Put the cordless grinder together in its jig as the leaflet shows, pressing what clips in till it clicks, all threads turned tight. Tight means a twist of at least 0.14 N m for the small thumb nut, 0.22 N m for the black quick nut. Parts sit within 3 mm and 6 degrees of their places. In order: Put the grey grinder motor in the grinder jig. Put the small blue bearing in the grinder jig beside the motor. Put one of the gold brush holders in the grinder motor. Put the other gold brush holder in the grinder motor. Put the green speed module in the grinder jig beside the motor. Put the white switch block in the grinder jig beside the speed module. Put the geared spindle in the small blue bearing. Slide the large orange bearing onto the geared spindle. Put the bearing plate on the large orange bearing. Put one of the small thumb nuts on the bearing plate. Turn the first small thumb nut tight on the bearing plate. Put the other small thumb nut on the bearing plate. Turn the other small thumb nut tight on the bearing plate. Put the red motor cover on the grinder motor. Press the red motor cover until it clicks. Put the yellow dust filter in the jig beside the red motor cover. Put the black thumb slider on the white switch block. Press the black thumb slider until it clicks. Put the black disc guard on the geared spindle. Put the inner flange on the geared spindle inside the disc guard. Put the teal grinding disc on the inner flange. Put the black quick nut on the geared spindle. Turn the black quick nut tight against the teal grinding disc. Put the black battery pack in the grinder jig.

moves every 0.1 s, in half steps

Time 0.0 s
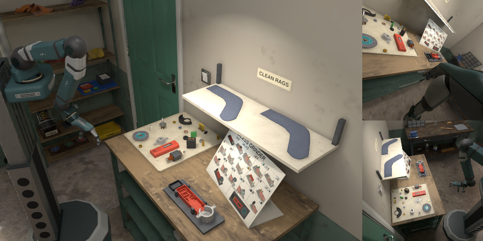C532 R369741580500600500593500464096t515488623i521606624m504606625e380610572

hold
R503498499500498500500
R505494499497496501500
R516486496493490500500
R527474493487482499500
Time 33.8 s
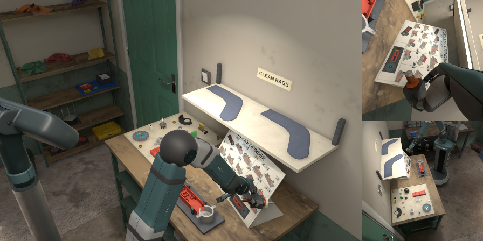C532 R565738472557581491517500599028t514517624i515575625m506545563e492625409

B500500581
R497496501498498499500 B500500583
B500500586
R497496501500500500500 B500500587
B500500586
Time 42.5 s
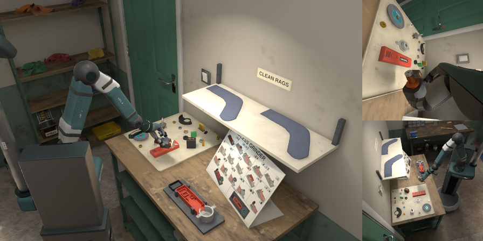C532 R470744577556582484527500596028t515517624i515575625m506545563e400623529

R552512396498528499500
R553512394498528499500
R554512395498528499500
R554514395500530500500
R553514394500528500500
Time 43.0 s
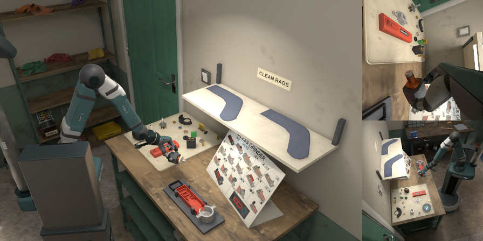C532 R483748551550582472550500587028t515517624i515575625m506545563e408625523

R553512394498528499500t499527493i504473493
R553512394498528499500
R553512394500528500500
R551512393500526500500
R553512394498526499500
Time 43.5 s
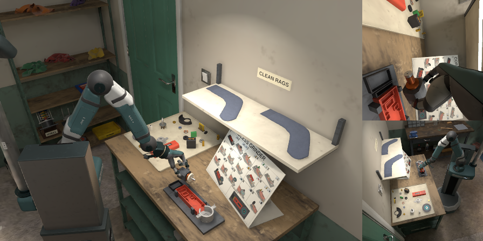C532 R495752525542582461569500572027t513518624i516575626m506545563e417628516

R552512396498524499500
R550516399500524500500
R540524414500520500500t502526493
R530536436500514500500
R516542463
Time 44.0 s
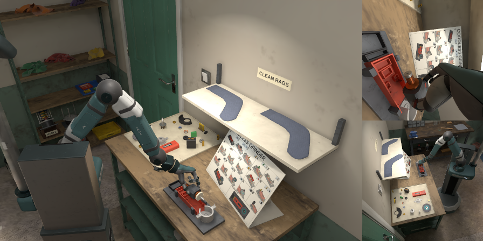C532 R506759503534582454581500559027t513518624i516575626m506545563e426635508

R506544483498502499500t503527493
R500534496
R498520499
R500506500
hold
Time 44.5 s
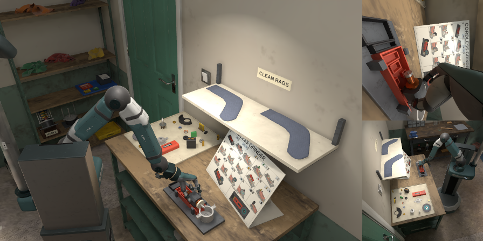C532 R506767500533582453581500558027t514518624i516575626m506545563e433640507

R500496500t503527493
hold
hold
hold
R497496501
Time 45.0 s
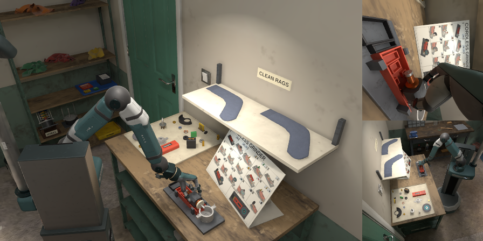C532 R507767500533582453581500558027t515518624i516575626m506545563e433640507

R496496500
hold
hold
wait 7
R501498498501502498500
hold
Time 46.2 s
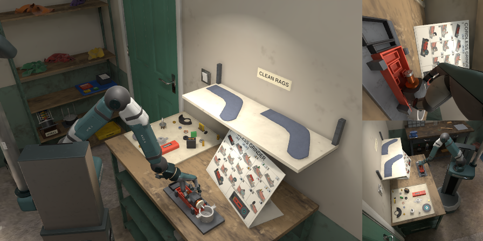C532 R506767500534582453582499558027t515518624i516575626m506545563e433640507

R499498497501502498500
R499498497501502498500t503527493
R499500497501502498500
R500502500
R499502502
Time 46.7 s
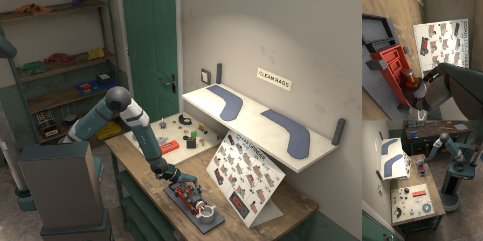C532 R507767500534582453582498557027t517518624i516575626m506545563e433641507

R499504502
R498504499
R498502499
hold
hold
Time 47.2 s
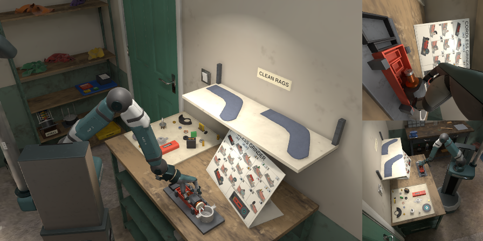C532 R506769500534582453582498557027t517518624i516575626m506545563e434642506

R499500502
R499504502
R500506500t500527493
R498508499t500520496i502479495
R498506499t500507499i500493499
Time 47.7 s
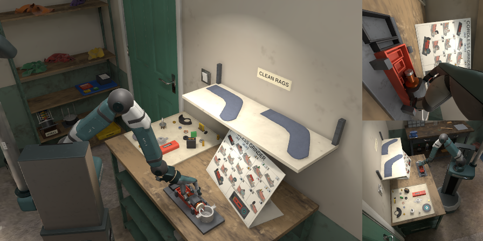C532 R507770500534582453582498557028t517517624i516575626m506545563e435643506

Rt500499500i500501500
Rt500497500i500503500
Rt500495500i500505500
Rt499494500i500506500m500499505
Rt498496500i499504500m500499506
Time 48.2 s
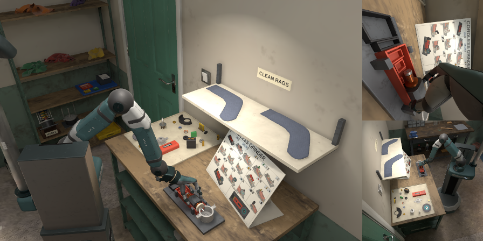C532 R506770500534582453582498557037t517511624i516582626m506544565e436643506

Rt498499500i499501500m500500506
Rm500500506
R500496500m500500506
R500492500t500501500
R500488500
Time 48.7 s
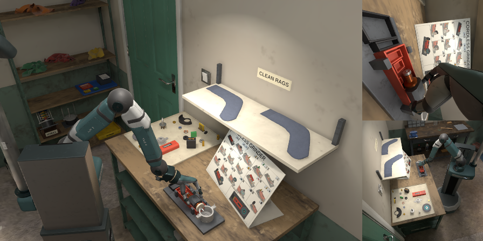C532 R506770500534582453582498557037t515511624i515582626m506544573e435643506

R500484500
R500486500
R500490500
R500494500
hold
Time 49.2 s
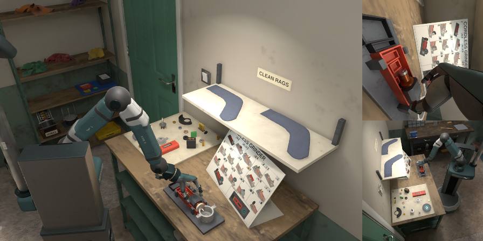C532 R506767500534582453582498557036t515512624i515582626m506544574e433641507

hold
hold
R500492500
R499484502t500505500i500495500
R497474505503502502500t500502500i500498500
R493470515507504504500t501511499i501490499m500500498
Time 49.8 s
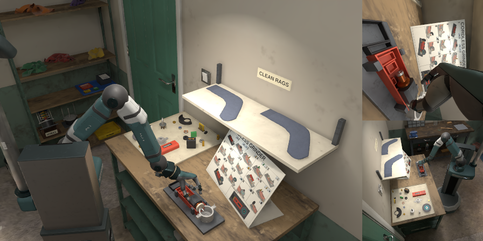C532 R506764500533582454583498556032t515514625i515579626m506544574e431639507

R481482542509500505500t500504500i500495500m500499500
R468498572510494506500t500504500i500495500m500500501
R460508593509486505500t499500500i499500500m500500501
R455508601507482504500t500510498i501490498m500500499
R454508606505480503500t500503500i500498500m500500501
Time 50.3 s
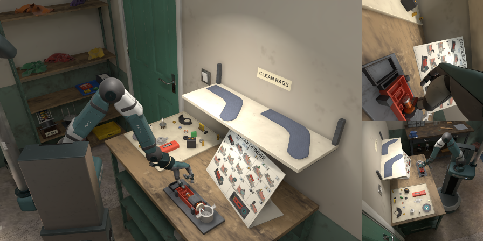C532 R497763521533587463577497563018t516523624i516569625m506543573e426635514

R453506607504478505500t500507499i500492499m500500499
R453506607504478505500t499497501i499503501m500500501
R452506609506478506500
R452508609506478506500
R451508611504478505500i500502500
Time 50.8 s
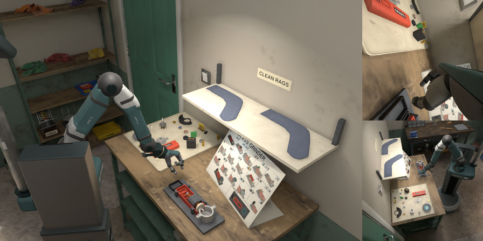C532 R487764545536589472566498575020t515522624i515571626m506543574e423634526

R452508609504478505500
R452508609504478505500
R452508609504478505500
R451506611504478505500
R452506609504478505500
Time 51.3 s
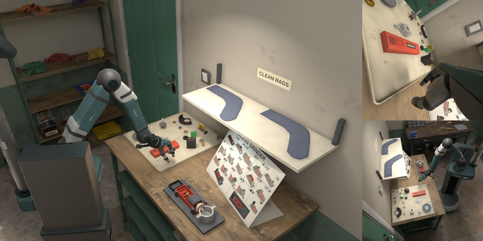C532 R476766572537591481550498587021t515522624i515572625m506543574e419635538

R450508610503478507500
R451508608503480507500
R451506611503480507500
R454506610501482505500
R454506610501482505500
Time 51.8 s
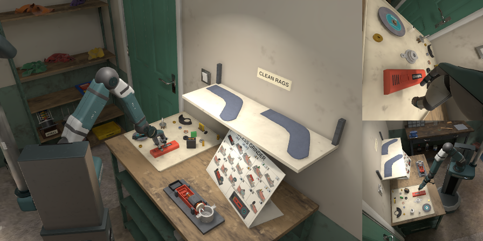C532 R464769602534593490532499595021t515522624i515572625m506543574e414639550

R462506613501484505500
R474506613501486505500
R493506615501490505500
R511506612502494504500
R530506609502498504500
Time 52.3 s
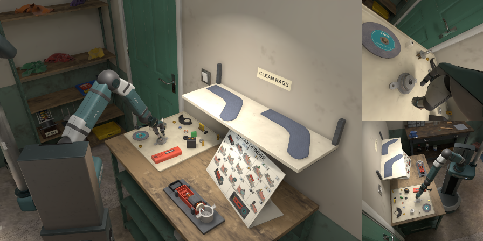C532 R462770630531595493523499597021t515522624i515572625m506543574e412647562

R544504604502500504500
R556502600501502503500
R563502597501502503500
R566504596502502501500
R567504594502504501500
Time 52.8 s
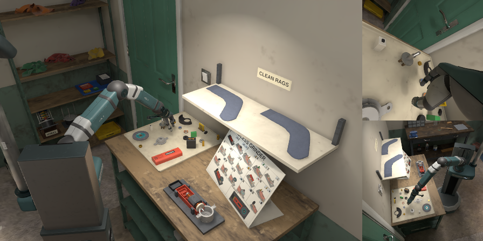C532 R477771655528596493525500597021t515522624i515572625m506543574e418664572

R562502587
R557502576502502501500
R539502552
R523502528
R510498511503502499500
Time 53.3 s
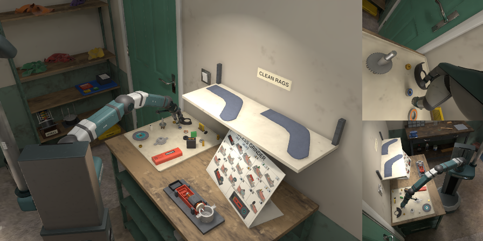C532 R487772669527596492526500596021t515522624i515572625m506543574e422687577

hold
hold
hold
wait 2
R502500501
hold
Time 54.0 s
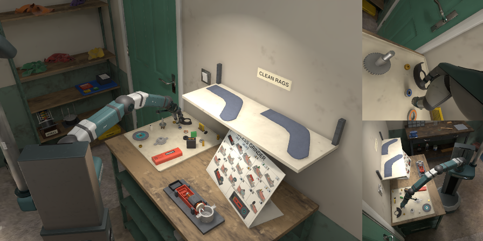C532 R488772669527596493527499596021t515522624i515572625m506543574e422687577

hold
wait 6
R500506500
R499512497
R499524497
R497534498498498499500
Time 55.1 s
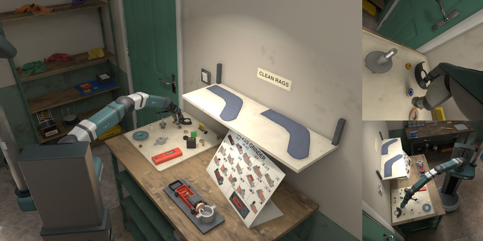C532 R488774669527596493527499596021t515522624i515572625m506543574e422689578

R498538499
R498532499
R500522500
R500512500
hold
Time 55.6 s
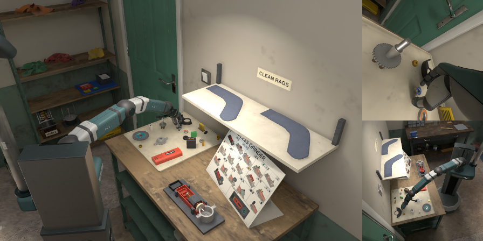C532 R488781669527596493526500597021t515522624i515572625m506543574e423694578

hold
hold
Rt500506500i500495500
hold
Ri500495500
Rt500505500i500494500
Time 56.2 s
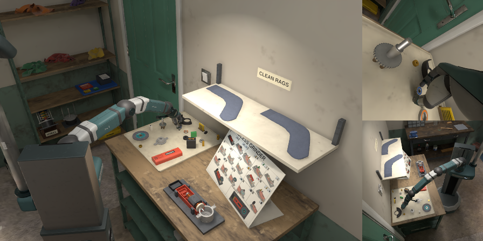C532 R488781669527596493526500597014t515527624i515569626m506543574e423694578

Rt500504500i500494500
Rt500504500i500493500
Rt500504500i501492500
Rt500504500i501492499
Rt500501500i501495499
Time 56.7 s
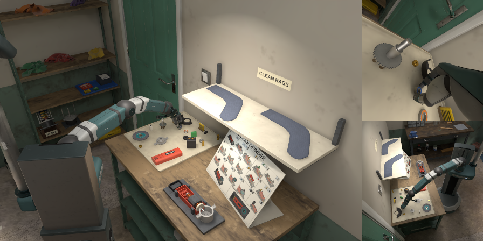C532 R488781669527596493526500597008t515531625i515564627m506543574e423694578

Rt500505498i501492497m500500499
Rt501509497i502490497m500500497
hold
Rm500500497
Ri501490497m500500497
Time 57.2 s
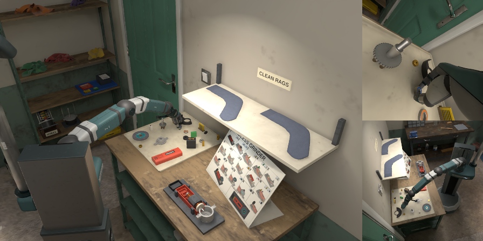C532 R488781669527596493526500597006t515532624i516562626m506543572e423694578

R500498500499500502500m500500497
R500490500
R496474495t501507498i501492498m500500497
R489454484t501504499i501494499m500500497
R472450462i501495499
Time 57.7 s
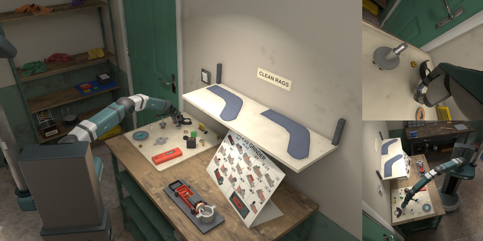C532 R487777668527596492526500596007t515531624i515562626m506544567e422688578

R455464435t501505499
R440482414m500500501
R434492404
R434496401t501507498i501494498
R434496401t501508498i501493498m500500499
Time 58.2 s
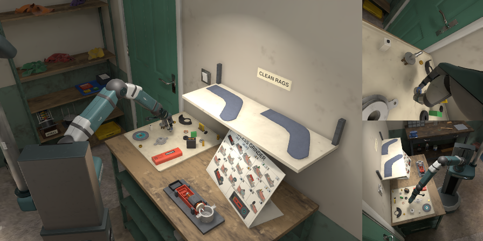C532 R474772650527596493526500597007t515531624i516562626m507544567e416660570

R439496400499502502500i501492498
R447496395499504502500t501509498i501491498m500501498
R463496391499506502500m500501498
R480496387497510501500i501491497m500501498
R500494385497514501500m500500498
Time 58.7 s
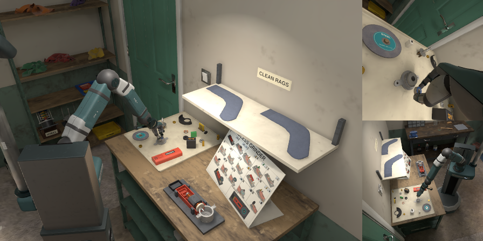C532 R460770624527596492529500596007t515531624i516562626m507545565e412644559

R517494387499518502500
R533494389500520500500
R544494389498522499500
R550494390497524501500
R551494388499526502500
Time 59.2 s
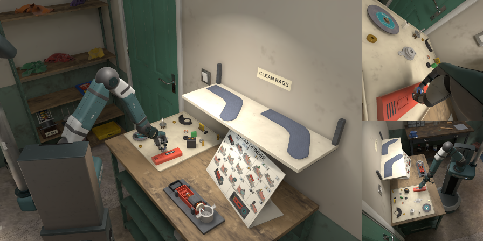C532 R467769593524596487547500588007t515531624i515562626m507545563e415638547

R551494388500528500500
R550494387500528500500
R551494388498528499500
R550494387498528499500
R550494387498528499500
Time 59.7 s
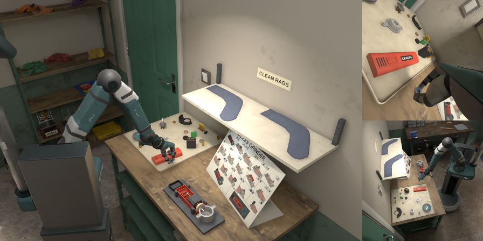C532 R477767568521596482565500576007t515531624i515562626m507545563e420635534

R550492387498528499500
R552492387498528499500
R552494387499528502500
R550494387499528502500
R550494387500528500500
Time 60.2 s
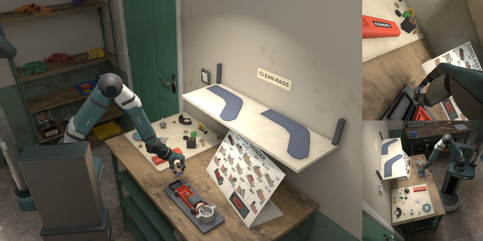C532 R490766538515596477583501556007t515531624i515562626m507545563e424634522

R549494385498528499500
R549494385498526499500
R548492386498526499500
R548492386498526499500
R548492386498524499500
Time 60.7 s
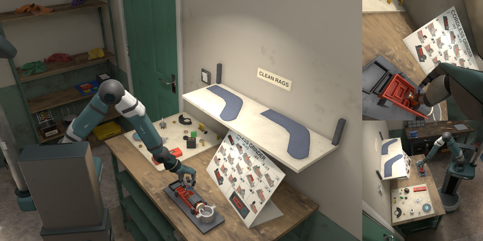C532 R501764510509596474594500535007t515531624i515562626m507545563e427636509

R548494386498524499500
R553494394500522500500
R560492405500518500500
R559500426498512499500
R551514454498506499500
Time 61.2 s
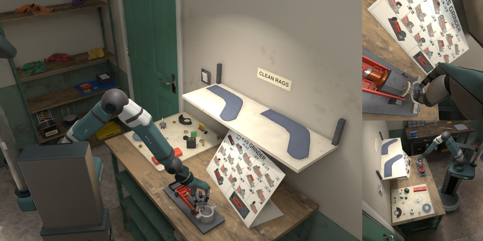C532 R515763485504596473598501518007t515531624i515562626m507545563e432641499

R534524479
R515522495t501508498i501493498
R503516499t501506499i500495499m500500501
Rt501505499i500496499m500500502
Rm500500503
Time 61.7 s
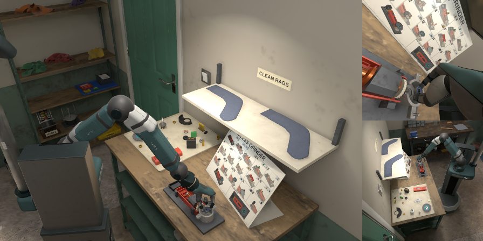C532 R519767483504596473598501518007t516531625i515563626m507544564e437646498

Ri501495499
Rm500500502
hold
hold
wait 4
R500502500
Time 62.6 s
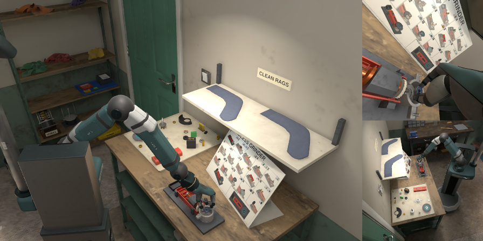C532 R519767483504596473598500518007t516531625i515563626m507544567e437645498

R498504499
R498508499
R498510499
R498508499
R500506500
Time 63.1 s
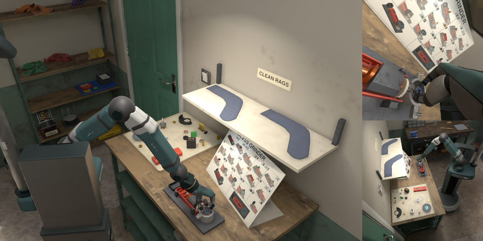C532 R519769482504596473598500518007t516531625i515563626m507544567e437647497

hold
Rt500504499i500496499m500500501
Rt500501500i500499500
Rt500499500i500501500m500500499
Rt500497500i500503500m500500499
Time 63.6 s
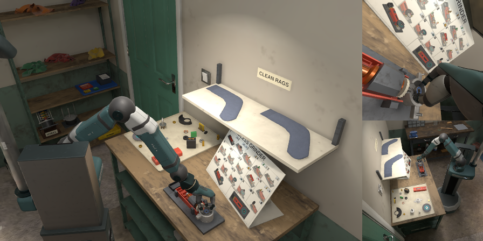C532 R519770483504596473598500518009t516530625i515564626m507544567e438647497

Rt500495500i500505500
Rt500495499i500505499m500499503
Rt500498499i500503499m500498504
Rt499498500m500499504
Rt499498501i499503500m500499503
R499498502t499497501m499500502
